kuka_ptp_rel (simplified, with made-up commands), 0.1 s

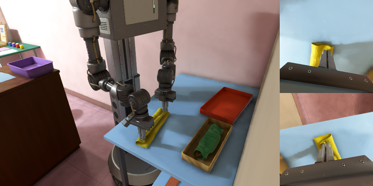R joints -7 0 -3 103 -5 -96 -100, 365 -233 37, 0 1 -100, -95 -30 0, 3. L joints -2 0 -44 98 -17 -94 -11, 286 5 38, 2 -2 -100, 95 30 1, 2. Torso joints 919. Base. Camera 860 -604 623, -69 53 -49, 63 77 -7

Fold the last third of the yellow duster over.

R: PTP_REL {A1 0.49, A2 0.27, A3 -0.49, A4 -1.22, A5 0.01, A6 0.55, A7 0.53}
R: GRIP(14.7)
L: PTP_REL {A1 0.37, A2 -0.18, A3 0.23, A4 -1.16, A5 0.01, A6 0.53, A7 -0.22}
L: GRIP(15.1)
SET_base({forward -0.3, left 0.0, turn_left -0.03})
